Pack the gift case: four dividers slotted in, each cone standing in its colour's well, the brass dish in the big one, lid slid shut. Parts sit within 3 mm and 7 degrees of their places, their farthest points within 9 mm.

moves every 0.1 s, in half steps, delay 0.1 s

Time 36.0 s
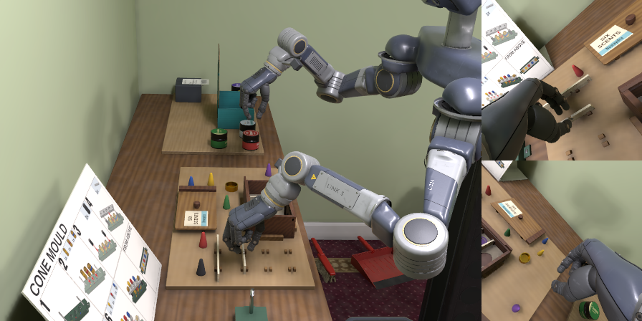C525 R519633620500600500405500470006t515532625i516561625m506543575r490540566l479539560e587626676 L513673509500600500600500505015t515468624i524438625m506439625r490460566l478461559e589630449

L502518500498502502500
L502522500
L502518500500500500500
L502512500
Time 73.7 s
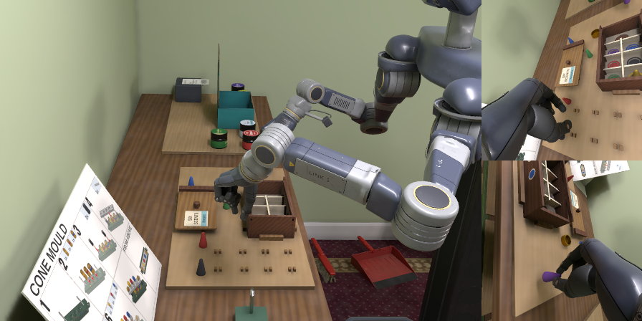C525 R533668623473594521439500421000t515537625i516557626m507544566r490541559l478541553e622650669 L509651509500600500561500421007t515469624i516438625m506456574r490460566l479461560e586612444

R492476452500498500500e443484511
R489476433500496500500
R486476414498494500500
R484478404498494500500
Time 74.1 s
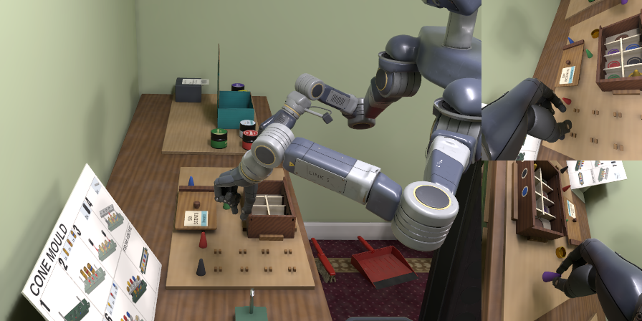C525 R531662612472594520441500419000t515537625i516557626m507544566r490541559l478541553e610647671 L509651509500600500561500421007t515469624i516438625m506456574r490460566l479461560e586612444

R482482400500494502500
R482488400500494502500
R482494400500494502500e406484454
R484506400498494502500e420486448
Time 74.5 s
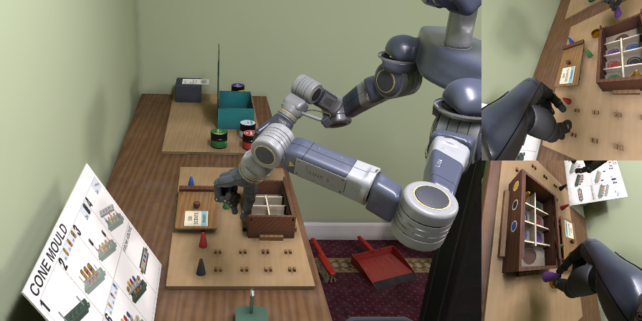C525 R527658591472594519445500417000t515537625i516557626m507544566r490541559l478541553e588645664 L509651509500600500561500421007t515469624i516438625m506456574r490460566l479461560e586612444

R486518404498494502500
R488538425500494500500
R493550448500494500500
R498548475498496502500
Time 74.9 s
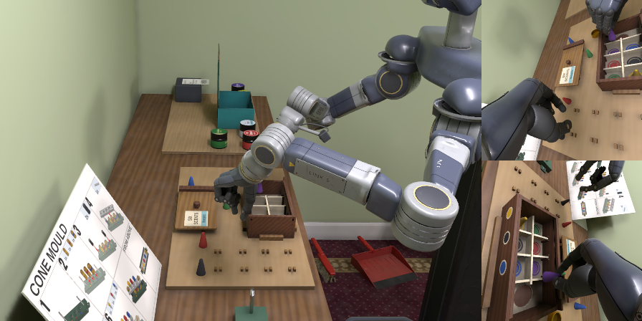C525 R523663571471594517448500414000t515537625i516557626m507544566r490541559l478541553e573643653 L509651509500600500561500421007t515469624i516438625m506456574r490460566l479461560e586612444

R501536494
R502526500
R502518502
R502510502
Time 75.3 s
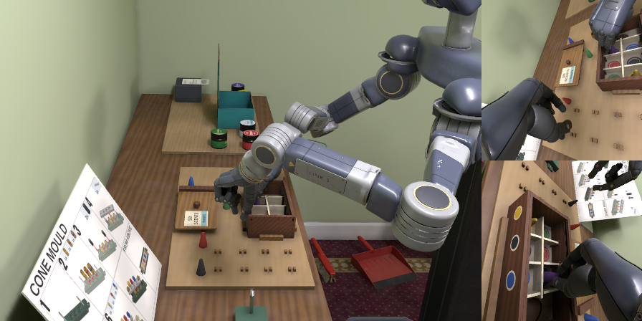C525 R523671567470594516450499414000t515537625i516557626m507544566r490541559l478541553e576648651 L509651509500600500561500421007t515469624i516438625m506456574r490460566l479461560e586612444

R502506500
hold
hold
Rt500505499i501495499
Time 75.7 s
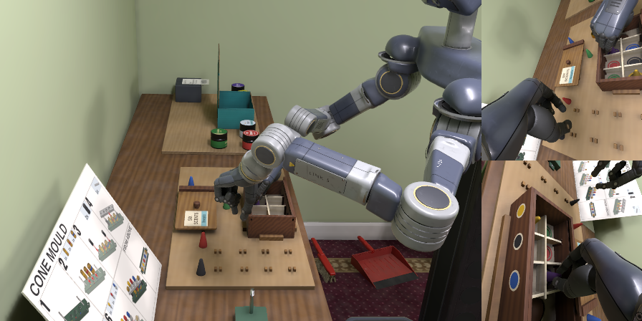C525 R523673567470594516450498414000t515537625i516557626m507544566r490541559l478541553e577649651 L509651509500600500561500421007t515469624i516438625m506456574r490460566l479461560e586612444

Rt500502500i500498500
Rt500499500i500501500
Rt501498500i500502500
Rt501497499i500504499
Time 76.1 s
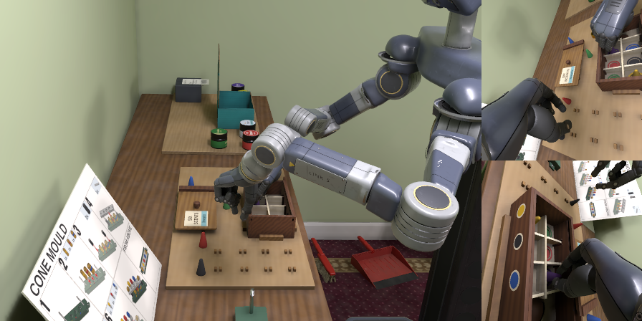C525 R523673567470594516450499414000t515536625i516558626m507544566r490541559l478541553e577649651 L509651509500600500561500421007t515469624i516438625m506456574r490460566l479461560e586612444

Rt500496500i499505500
Rt500496500i499504500m500500502r500500502l500500502
Rr500500503l500500503
Rm500500502r500500504l501498505
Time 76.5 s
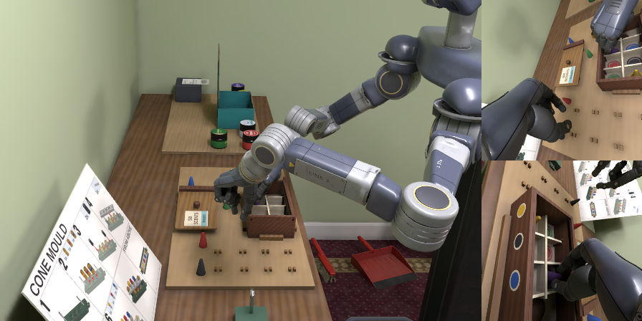C525 R523673567470594516450499414006t515532625i515562626m507544567r490541559l478541554e577649651 L509651509500600500561500421007t515469624i516438625m506456574r490460566l479461560e586612444

Ri500499500m500500502l501498503
R502496502m500500502r500500502l501499503
R502482502m500500502r500500502
R500468502500500498500m500500502
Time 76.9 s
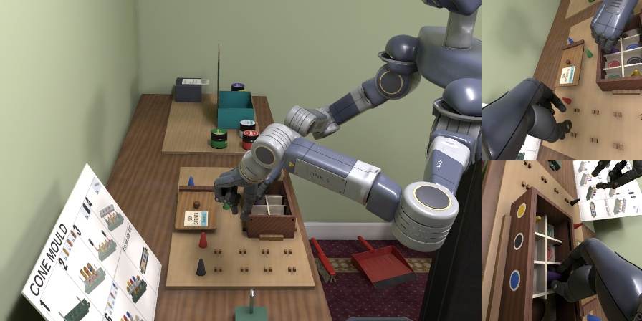C525 R523673567470594516450499414007t515531625i515563626m507543569r490541563l479539558e577649651 L509651509500600500561500421007t515469624i516438625m506456574r490460566l479461560e586612444

R495458505499500496500m500500502
R486452512495498493500m500500502r500499501e476468508
R463454524494498489500m499500502
R439462538492498485500m499500502r500499501
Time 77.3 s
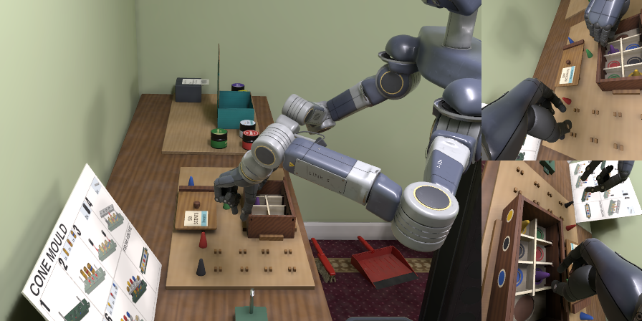C525 R521665568473595514450499413007t515531625i515562626m507543572r490541565l479539559e573644652 L509651509500600500561500421007t515469624i516438625m506456574r490460566l479461560e586612444

R425478548491498482500m500500502
R416492555491498482500
R413504556491498482500
R416512555491498482500
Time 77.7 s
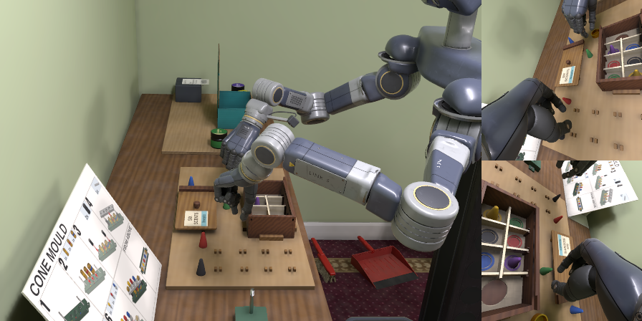C525 R506660578485599508451500413006t515531625i515562626m506543574r490540566l479539559e569637654 L509651509500600500561500421007t515469624i516438625m506456574r490460566l479461560e586612444

R416516555490498484500
R418518555490500484500
R422518552492500485500e461462469
R433518546494498487500e459458465
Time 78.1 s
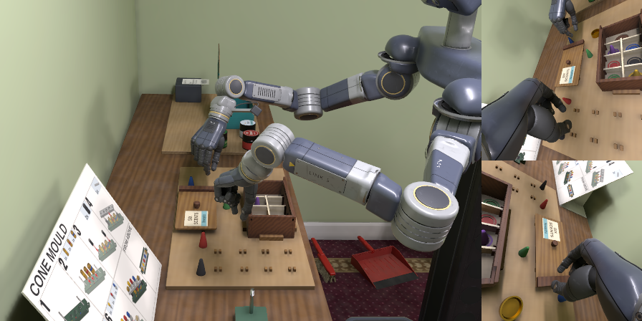C525 R487663589499600501453500412006t515531625i515562626m507543574r490540566l479539559e563632650 L509651509500600500561500421007t515469624i516438625m506456574r490460566l479461560e586612444

R450514534495500491500
R467514525497500493500
R481514515498500498500
R493514507
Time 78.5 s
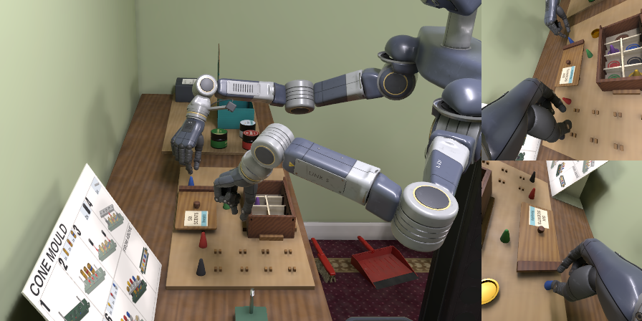C525 R476667597507600497454500411006t515531625i515562626m507543574r490540566l479539559e555625643 L509651509500600500561500421007t515469624i516438625m506456574r490460566l479461560e586612444

R499508504500500500500
hold
hold
R504508501
